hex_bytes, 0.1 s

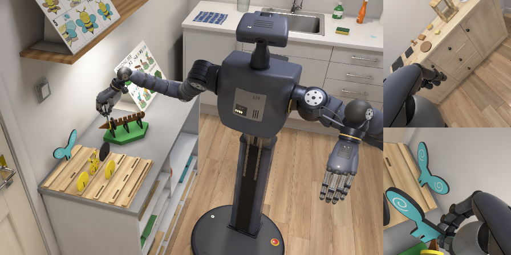R -402 1031 1491, -3 100 1, -95 -3 -32, 2, tips 15 39 124, 24 56 125, 6 55 125, -10 42 56, -22 41 51. L 410 766 761, 0 100 0, 46 0 89, 96, tips 15 12 123, 21 -106 124, 4 -106 125, -13 -107 122, -28 -104 102. Base. Camera 1223, 1 60 80, 100 -2 0

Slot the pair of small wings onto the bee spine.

74771D7B081380275EFFF800800800800800800800800800800800800800800800800800800800800800000800800800800800800800800800800800800800800800800800800
